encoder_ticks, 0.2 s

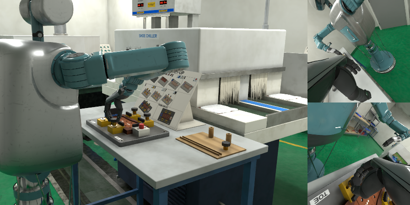R joints 109 40 -115 122 104 -37 -26, 363 -61 82, 1 -1 -100, -10 99 -1, 23, tips 14 28 123, 25 67 125, 6 66 125. L joints 89 70 -75 77 122 -106 -101, 418 423 153, 0 0 -100, 43 90 0, 64, tips 15 -7 124, 21 -87 126, 4 -86 125. Torso joints 294. Base. Camera -454 -997 442, 74 64 -23, 66 -75 1
3290,2504,745,3431,3233,1633,1754,23,14,28,123,25,67,125,6,66,125,3061,2840,1198,2922,3433,838,893,64,15,-7,124,21,-87,126,4,-86,125,294,0,0,2048

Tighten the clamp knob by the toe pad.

3304,2509,724,3450,3182,1666,1839,9,17,42,120,23,59,123,6,59,122,3060,2839,1197,2920,3432,838,892,65,15,-7,124,21,-87,126,4,-86,125,294,0,0,2048
